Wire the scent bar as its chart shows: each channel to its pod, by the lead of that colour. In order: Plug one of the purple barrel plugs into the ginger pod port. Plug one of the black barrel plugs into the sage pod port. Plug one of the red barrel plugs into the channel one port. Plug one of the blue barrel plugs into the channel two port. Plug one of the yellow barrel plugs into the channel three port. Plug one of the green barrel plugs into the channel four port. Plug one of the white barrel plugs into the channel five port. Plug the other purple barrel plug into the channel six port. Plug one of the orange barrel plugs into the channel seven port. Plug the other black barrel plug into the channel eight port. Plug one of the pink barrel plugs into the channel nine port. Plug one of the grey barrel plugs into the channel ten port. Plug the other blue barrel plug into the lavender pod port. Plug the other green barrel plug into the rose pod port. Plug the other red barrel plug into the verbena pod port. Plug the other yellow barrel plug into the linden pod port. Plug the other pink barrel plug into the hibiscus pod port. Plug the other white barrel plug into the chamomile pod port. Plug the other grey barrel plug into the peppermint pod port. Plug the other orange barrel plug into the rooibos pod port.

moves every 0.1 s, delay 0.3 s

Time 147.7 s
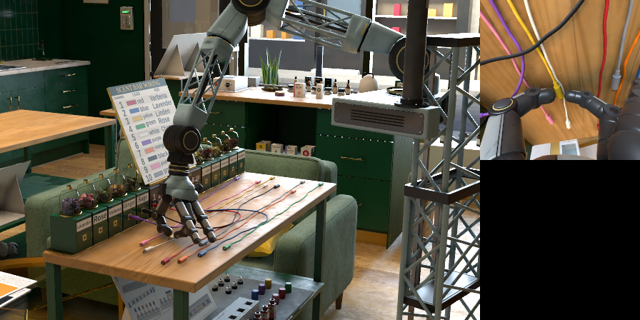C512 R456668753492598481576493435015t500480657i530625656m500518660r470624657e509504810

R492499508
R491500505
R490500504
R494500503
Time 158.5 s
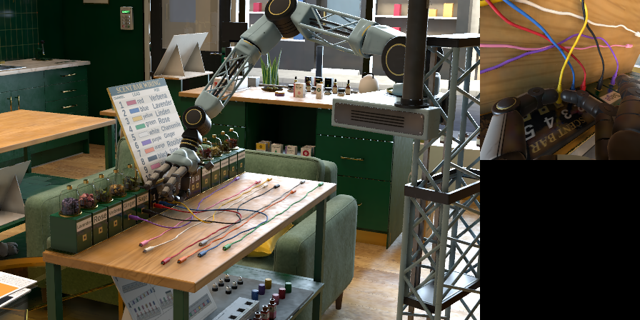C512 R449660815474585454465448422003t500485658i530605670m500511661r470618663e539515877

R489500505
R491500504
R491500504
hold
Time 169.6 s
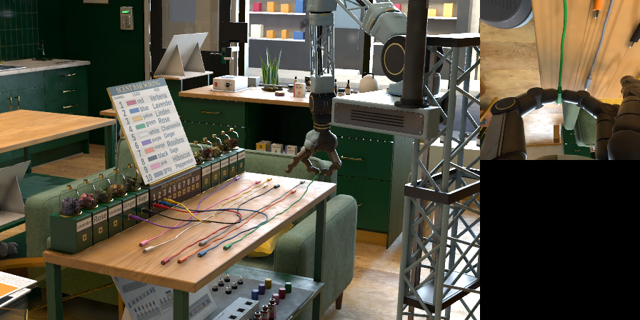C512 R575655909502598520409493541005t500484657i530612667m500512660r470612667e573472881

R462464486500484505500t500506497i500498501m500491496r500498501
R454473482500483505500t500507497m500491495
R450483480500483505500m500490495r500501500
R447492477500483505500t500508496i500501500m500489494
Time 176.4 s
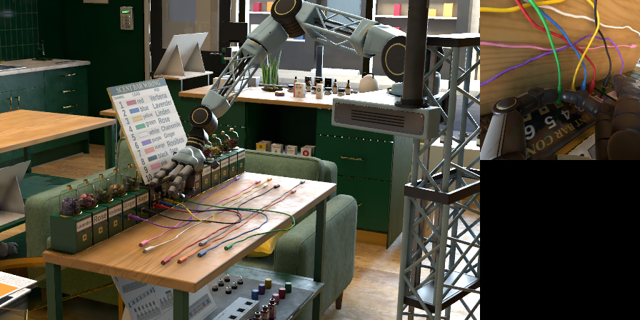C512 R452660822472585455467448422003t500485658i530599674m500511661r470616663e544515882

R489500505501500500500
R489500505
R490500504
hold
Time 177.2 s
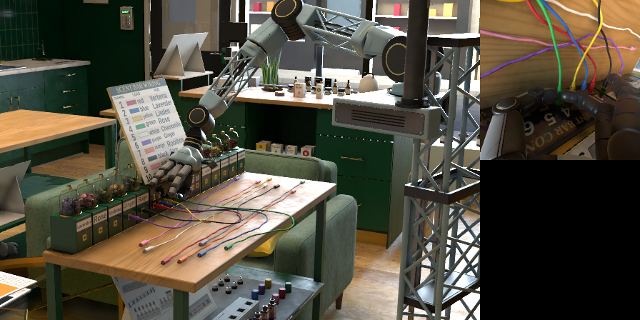C512 R451660823473585454470447420003t500485658i530595676m500511661r470616663e544517882

R498500501
R496500502
R494500503
R493500503
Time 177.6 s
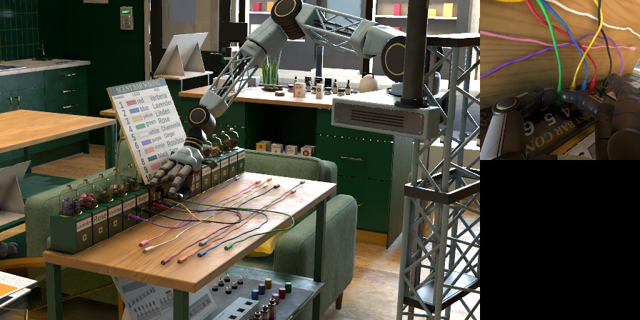C512 R451660823473585454470447420003t500485659i530595676m500511661r470616663e544517882

hold
R494500502
R495500502
hold
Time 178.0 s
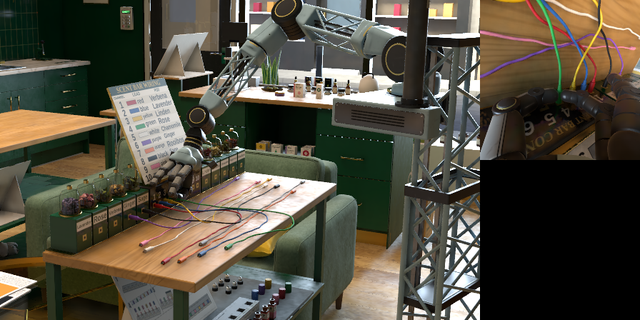C512 R451660823473585454470447420003t500485659i530595676m500511661r470616663e544517882

hold
R496500502t500509495m500486492r500496503
R498500501t500500499m500499500r500500501
Rt500499500m500501500r500499500
Rt500499500r500500499
Rt500499500m500501499r500499500
R498500501t500498500i500502499m500501500r500501500
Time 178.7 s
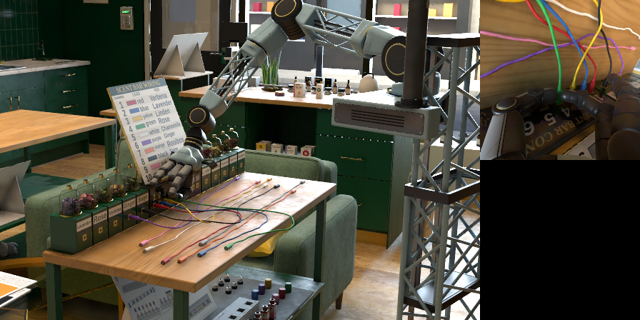C512 R451660823473585454470448420004t500484658i530595676m500512661r470617663e544517882

R500496502t500494500i500504498m500505500r500500501
R503492504t500493500i500516492m500508499r500502499
R507487505t500496500i500520489m500506499r500506496
R511484506i500516490m500503499r500507494
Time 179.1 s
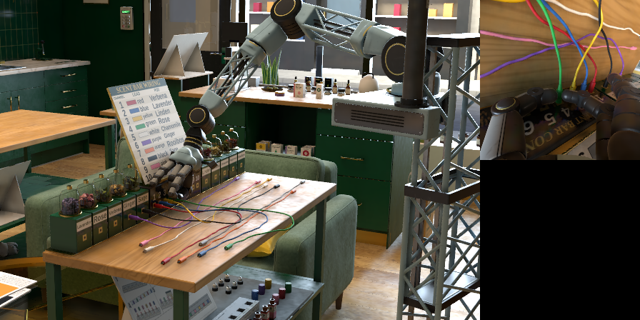C512 R451660823473585455470448420007t500483658i530596675m500514661r470617663e544516882

R514484505i500513490m500500499r500506495
R514486504t500501500i500510492m500499500r500503497
R509491502r500501499
hold
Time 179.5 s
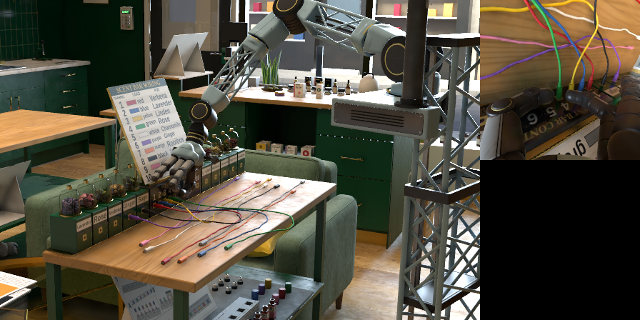C512 R455655825474585455468448420019t500478658i530615664m500520660r470623659e548510883

Ri500501499
hold
hold
R503495491501498500500
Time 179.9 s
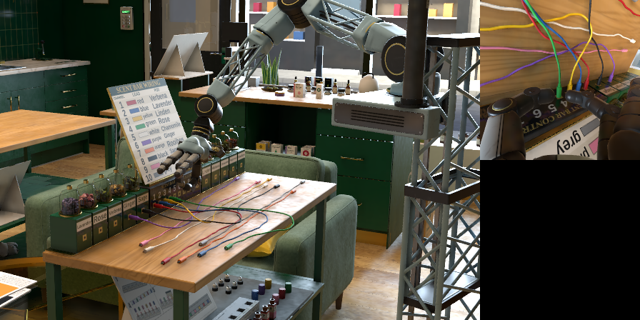C512 R457652826474585455468448421017t500479658i530624657m500519660r470625657e550507884

R505491480502494500500
R505488468504489499500
R502489462505485499500
R499491459506482500500
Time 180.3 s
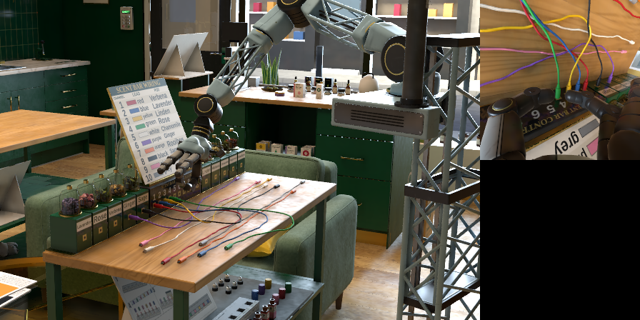C512 R458650822475586455471449419017t500479658i530624657m500519660r470625657e548505882

R497494459506482500500
R495495459506482500500
R493496459506481501500
R492497458506481501500
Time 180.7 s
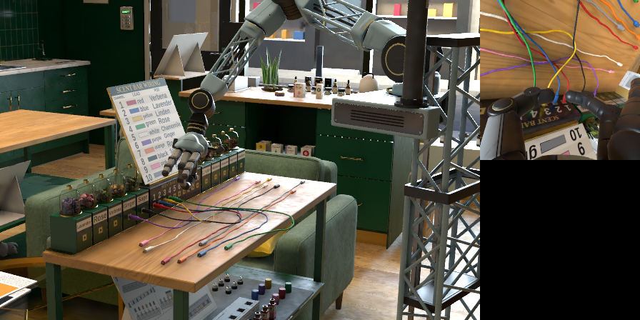C512 R459647809484589457487455412017t500479658i530624657m500519660r470625657e542500874

R492498459506482502500
R491499459506482502500
R492500459506481503500
R491499459505481503500
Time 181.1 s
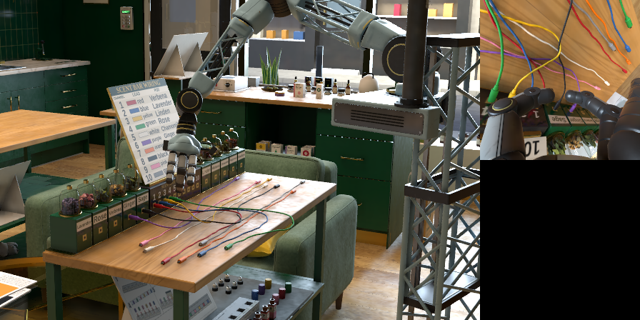C512 R456646790494592462515463408017t500479658i530624657m500519660r470625657e529497857

R492499459505482503500
R491499460505482504500
R491500459505482505500
R491500459504482505500
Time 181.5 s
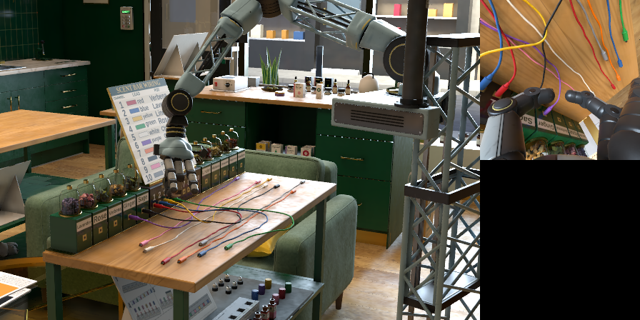C512 R453646776499595467537470412017t500479658i530624657m500519660r470625657e523498846

R492501460504482505500
R492502460504482505500
R491502459504482506500
R492504459503482506500
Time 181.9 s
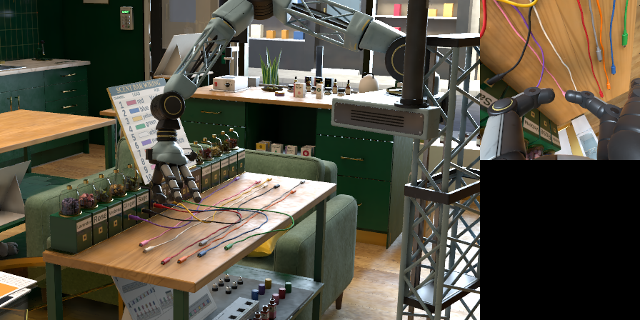C512 R450646760501596473560478423017t500479658i530624657m500519660r470625657e516499832

R493506460502482506500
R493509462502484505500
R493510464502486505500
R495511471501491503500
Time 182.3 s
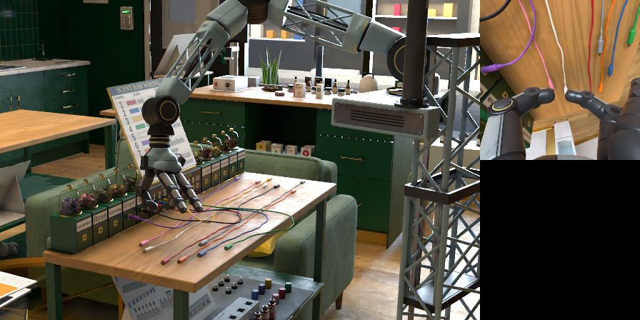C512 R446648742500598478581488442017t500479658i530624657m500519660r470625657e510504817

R497511479500495502500
R498506490
hold
hold
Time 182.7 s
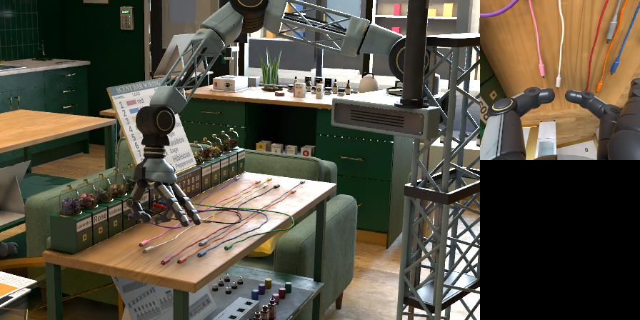C512 R444652730498598480589492455017t500479658i530624657m500519660r470625657e506509807

hold
hold
hold
R500511498500502501500t500502500m500498500
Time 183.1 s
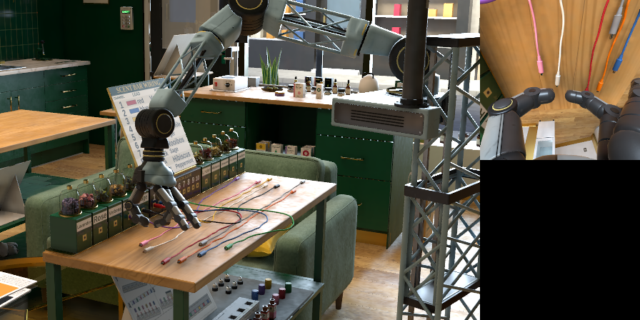C512 R444653729498598480589492455017t500479658i530624657m500519660r470625657e506510806

R500522497500503501500t500502499m500497499
R500530496500503501500t500506497i500495504m500490496r500495504
R499528497500503501500t500501499i500501500m500499499r500500501
R500523498t500505498i500497503m500493497r500497503
R501517500t500499501i500503498m500504502r500503498
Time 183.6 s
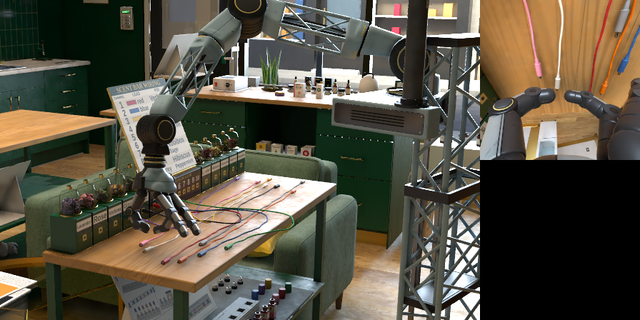C512 R444658728497598480588493452013t500480658i530624657m500517659r470624657e505512805

R503509498m500503502
R507503496500500500500
R509499495
R509499495
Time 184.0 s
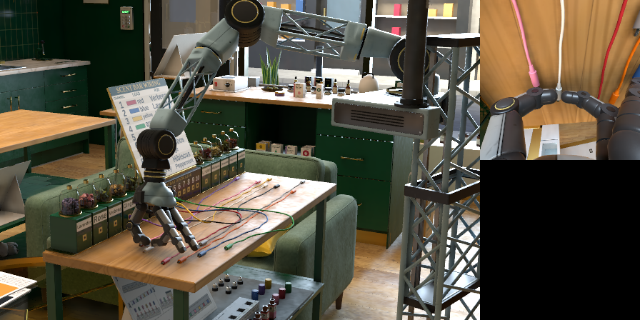C512 R444668727496598480587493451009t500483657i530624658m500514659r470624657e504519801

R509500495
R509500495
hold
hold
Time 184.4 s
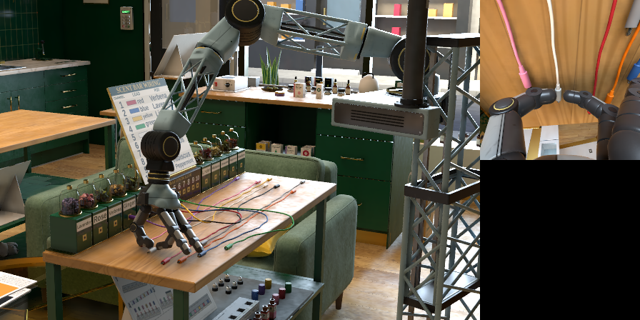C512 R447667725496598480587493451011t500482657i530624658m500516660r470625657e504517799

R499500501
R498500502
R498502502
R499505501
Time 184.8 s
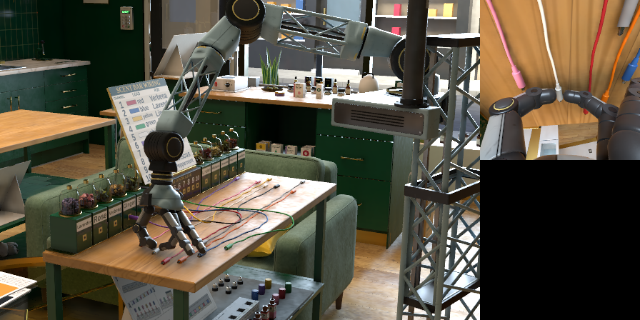C512 R448668724496598480587493451011t500482657i530624658m500516660r470625657e504516799

R500507500
R500506500i500498501
R500504501i500498501
Ri500497502
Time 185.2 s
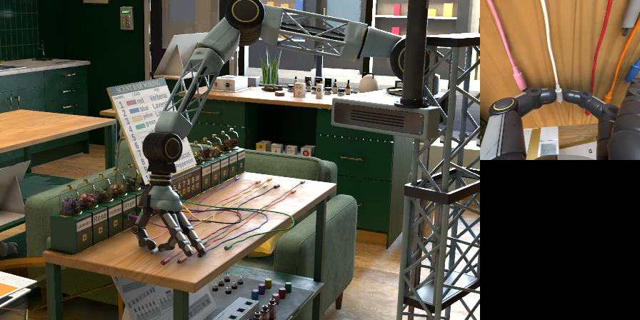C512 R448669725496598480587493451011t500482657i530625657m500516660r470625657e504517799

Ri500496503
R500504500t500499501i500496503
Ri500496503
Rt500499502i500496503
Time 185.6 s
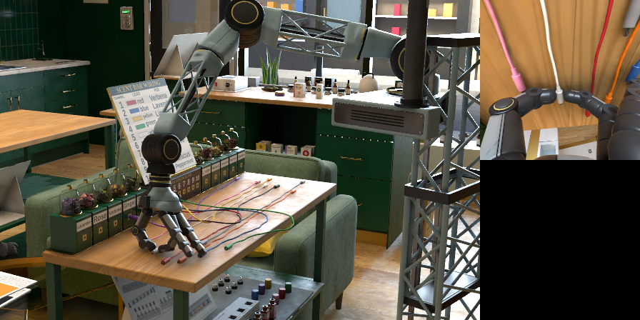C512 R448669725498598479587492451011t500482657i530625657m500516660r470625657e503519800

R500504501t500503501i500501499m500497500
R501504502t500504501m500496501
R502504503t500504500m500496500
Rt500499500m500499499
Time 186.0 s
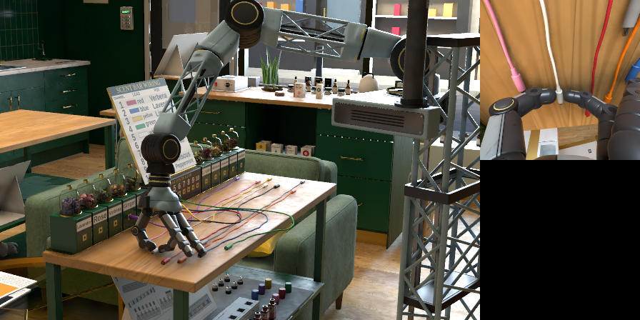C512 R448669724498598479587491451011t500482657i530624657m500516660r470625657e503519800

Rt500501499i500498502m500495497r500498501
Rt500502499i500497503r500497502
Ri500496503r500496503
R500503501i500495504r500496504
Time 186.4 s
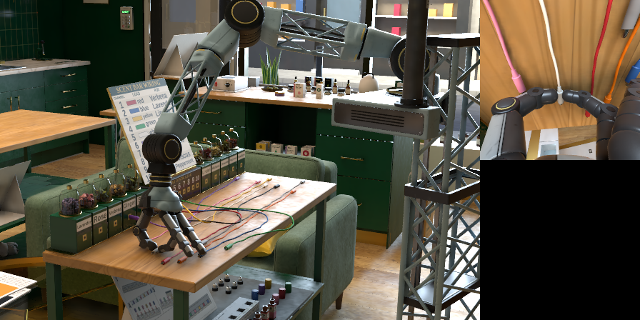C512 R448669725497598479586492450006t500484657i530625657m500514660r470624658e504518800

R500501501
R500498501i500493506r500496503
R500494501r500500499
R500490501r500501499
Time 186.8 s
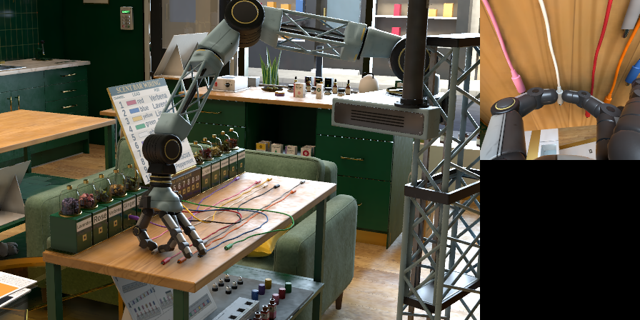C512 R448669725497598479586492450006t500484657i530625656m500513660r470621661e504518800

R500487501t500503499i500494505m500495498r500499501
R500484500i500495504r500496503
R500482500t500504498i500494504m500494497r500494504
R501482500t500505498i500493505m500493497r500494504
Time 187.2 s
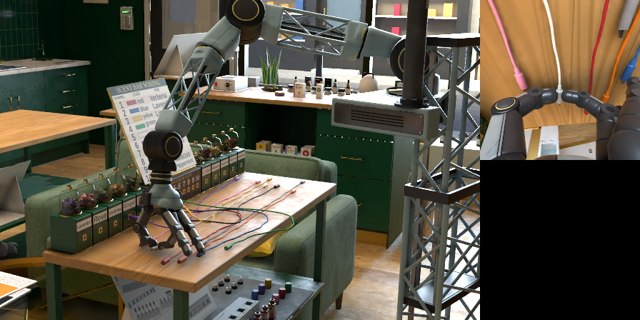C512 R448666725496598480587493450005t500484657i530619662m500512659r470619662e504515800

R501487500i500492505m500492496r500492505
R500493500t500506497i500492505m500491495r500493505
Rt500507497i500492505m500490495r500492505
Rt500507496i500493504m500489494r500492505
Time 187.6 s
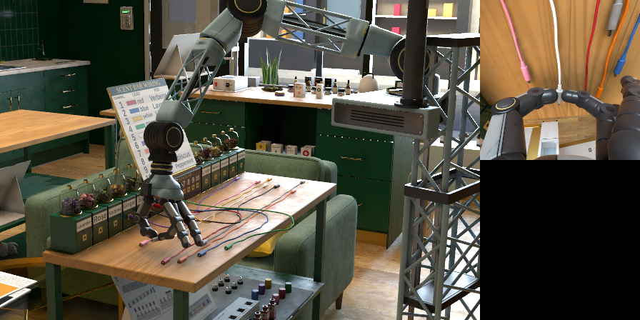C512 R448659725496598480587494451005t500485658i530611667m500512660r470611667e506510801

Rt500508496i500493504m500488494r500493504
R501498500i500493503r500494503
R501488502500502499500
R501477504500505498500i500496502r500496502
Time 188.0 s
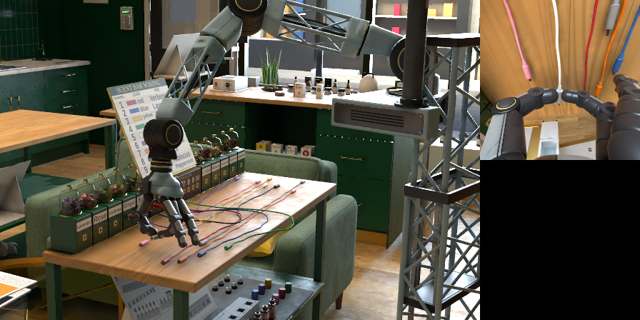C512 R448659725496598480587493451004t500485658i530602673m500512660r470602673e506510801

R501464510499510497500t500509495m500486492r500496501
R502457515498514496500t500508495i500498501m500488493r500497501
R504456525497517495500m500486492
R507461533497518494500t500510493m500484490
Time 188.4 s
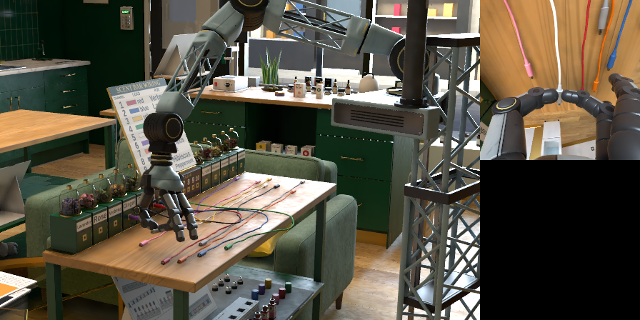C512 R449653726497598480584492447004t500485658i530596675m500512660r470597675e507506802

R509473543497519493500t500511493m500482489
R511483549496519493500t500512493i500501500m500481489r500501500
R512493553496519494500t500513492i500502499m500481488r500502499
R512498554495519495500i500503499m500480488r500503499
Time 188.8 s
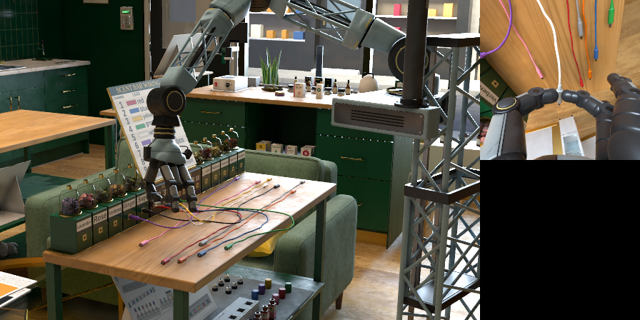C512 R451636739498597477566484427004t500485658i530595676m500512660r470595676e514490814

R512504553495519495500i500504498m500479487r500503498
R512507553495519495500t500514491
R512509552495519496500m500478486
R513510552494519496500
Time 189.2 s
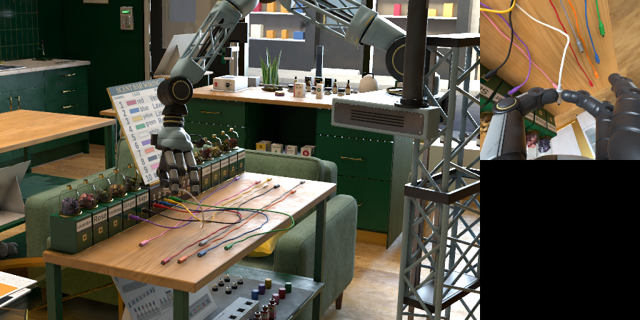C512 R456634760498596471543475413004t500485658i530598675m500512660r470598675e521486831

R514512552494519497500t500515490i500499501m500477485r500500501
R513513552494519497500i500498501m500478486r500498501
R513513551494519498500t500516489i500497502m500476484r500497502
R513513551493519498500i500497501m500475483
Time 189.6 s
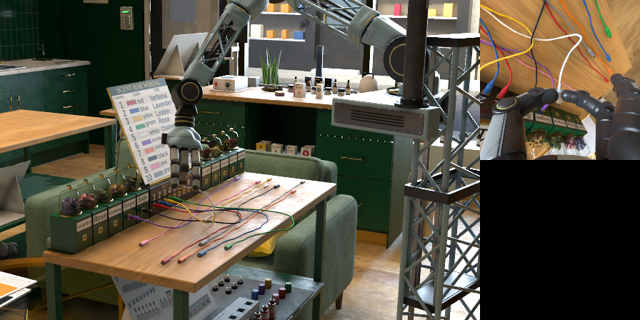C512 R460638780494593465517466407004t500485659i530600674m500512660r470599674e529487848

R511515552493519499500t500517488i500497501r500498501
R509518552493519500500t500516489i500497501m500477484r500498501
R504522549494519500500m500476484r500498501
R499524546494518500500t500517488m500475483
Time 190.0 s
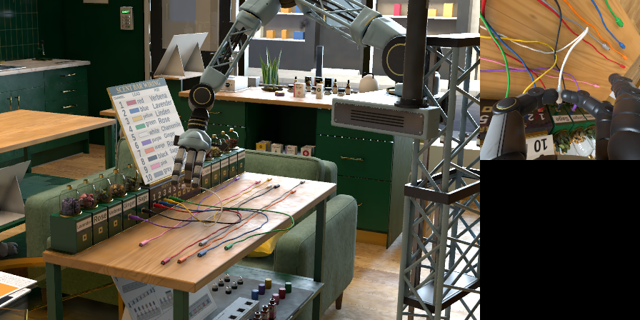C512 R465644801486590459491458410004t500485659i530596676m500512660r470596676e539492866

R492525541495515500500
R489525534496511501500
R489521524498507501500
R491516516499504501500
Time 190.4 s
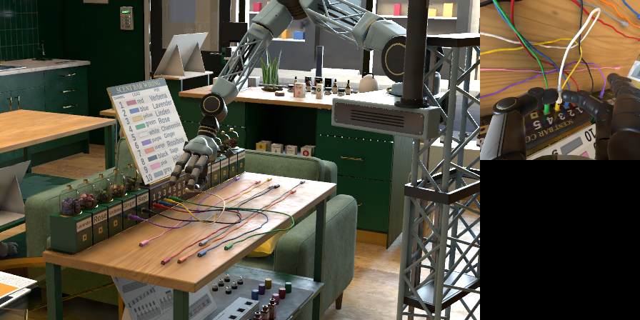C512 R464653819476587456469451419004t500485659i530595676m500512660r470595676e548504881

R495508509
R498503504t500514490i500498501m500479487r500498500
Rt500511493i500496502m500484491r500496502
Rt500509494m500488493r500497501
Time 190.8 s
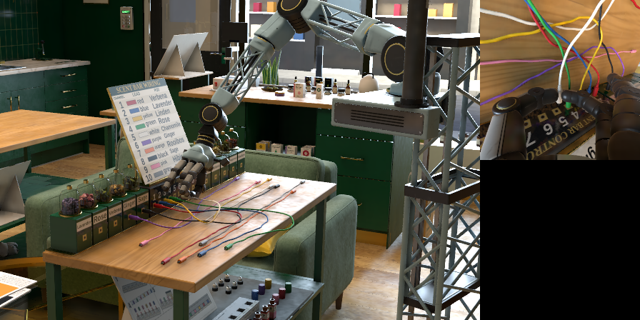C512 R461660827472585456464448422004t500485659i530594676m500512660r470595676e550513886

Ri500499500r500500501
R501500500i500515492r500515492
hold
Ri500515492r500515491
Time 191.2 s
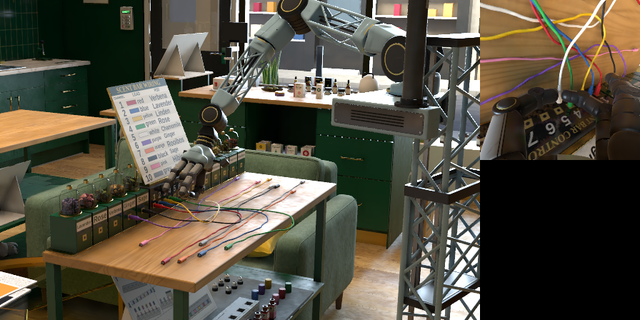C512 R460660827472585456464448422004t500485658i530591678m500512661r470592678e550512886

Ri500515491r500515491
Ri500514490r500514490
Ri500513490r500513490
Ri500510492r500511491
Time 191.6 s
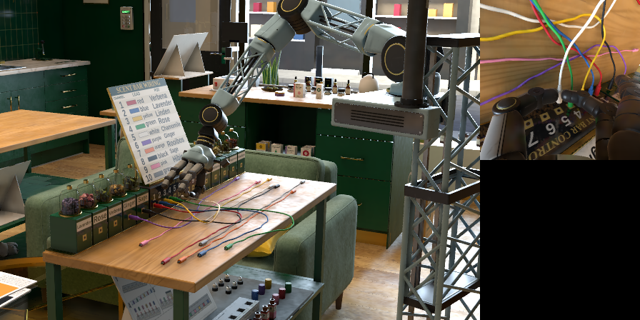C512 R461660827472585456464448422004t500485658i530610668m500512661r470611667e550512886

Rr500506495
hold
hold
R495500502500500499500
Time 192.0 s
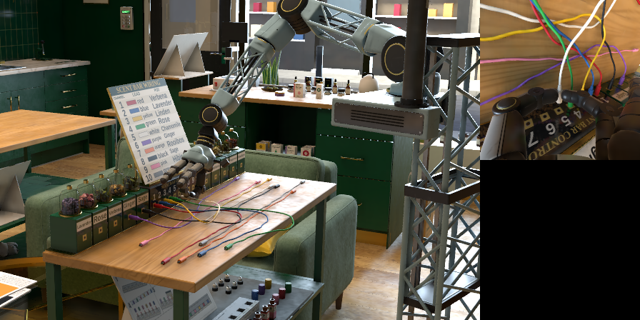C512 R461660827472585456464448422004t500485658i530624658m500512661r470625657e550512886

R490500504
R490500503
R494500502
R497499502
R497499502
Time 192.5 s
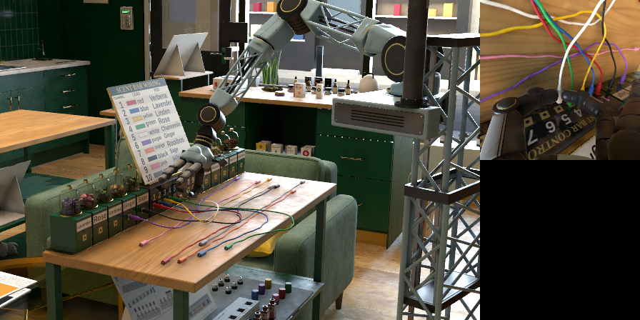C512 R459660828473586456464449422004t500485658i530625656m500512661r470625656e549513885

R497500502
R497500501
hold
hold
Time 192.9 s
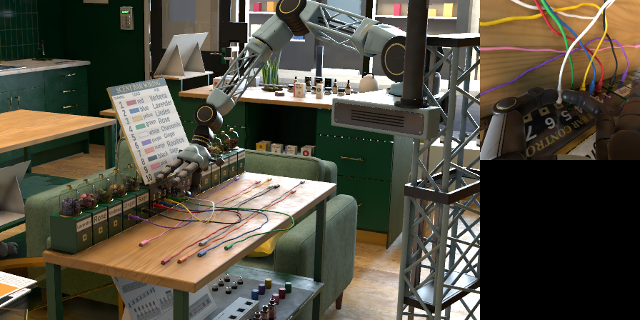C512 R457660829473586456464449422004t500485658i530625656m500512661r470625656e548514885

hold
hold
R498499501499499499500t500504498i500498502m500494497r500498502
Rt500508496i500493506m500488494r500495505
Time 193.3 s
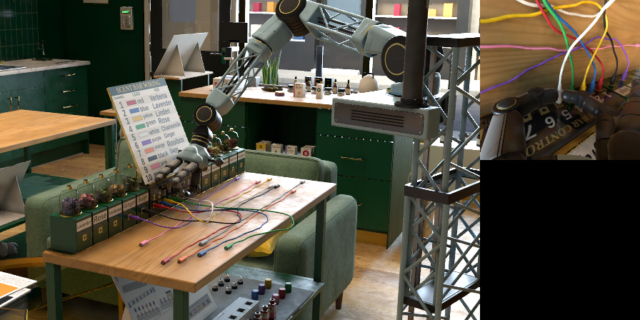C512 R456660829473586456464449422004t500485658i530625656m500512661r470625656e548514885

R499499501499499499500t500512493i500493506m500482489r500493506
Rt500515490i500492506m500477485r500493506
R499500501t500517489i500492506m500476483r500492506
Rt500518488i500492506m500475482r500492506
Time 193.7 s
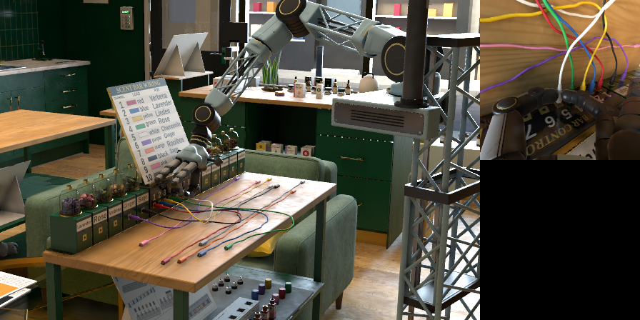C512 R456660829474586455464448422004t500485659i530620661m500512661r470622659e548515886

Ri500492505r500492506
R498500501501499499500i500492505r500492506
R497500502i500492505
R495500502500499499500i500492505
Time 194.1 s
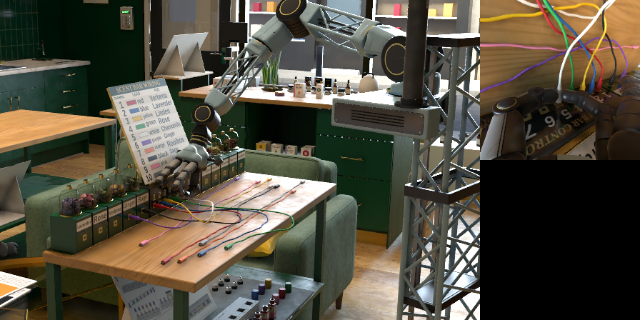C512 R456660829475585454465448422004t500485659i530612667m500512660r470617663e549516886

R494500503500499500500i500492504
R492500504501498500500
R491500504i500496502r500492506
R490500504501499499500i500496502m500475483
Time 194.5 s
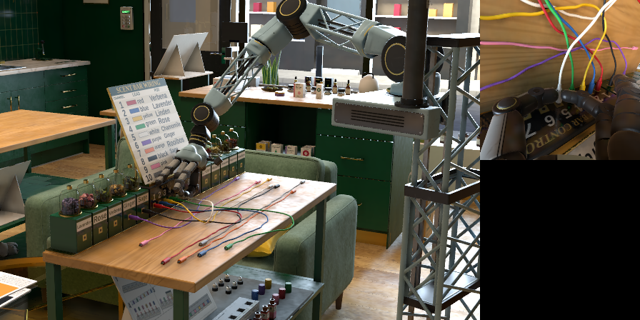C512 R456659829476585453466448422004t500485659i530602673m500512660r470617664e549516886

R489500504
R488500504
hold
hold
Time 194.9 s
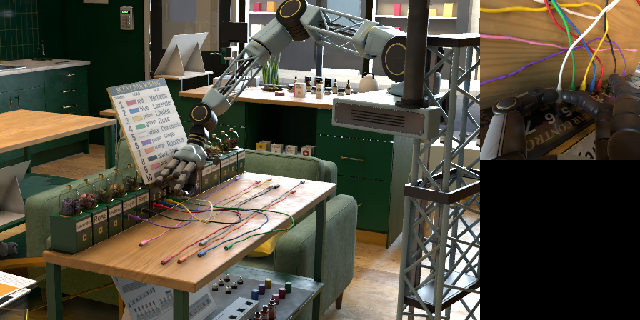C512 R455660830477585453470448420004t500485659i530595676m500511660r470617664e549519887

R493500502
R496500501
R498500500
R499500499
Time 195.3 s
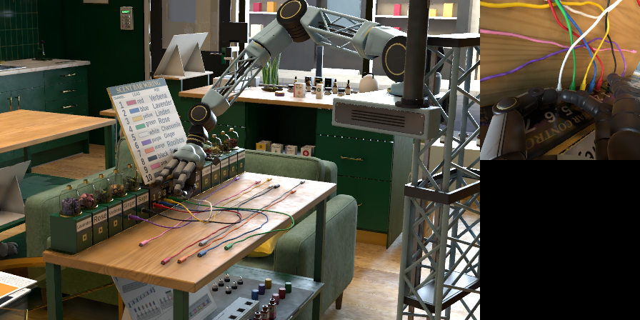C512 R454660830477585453471447420004t500485659i530595677m500511661r470616664e549519887

R498500500
R496500501
R494500502
R493500502
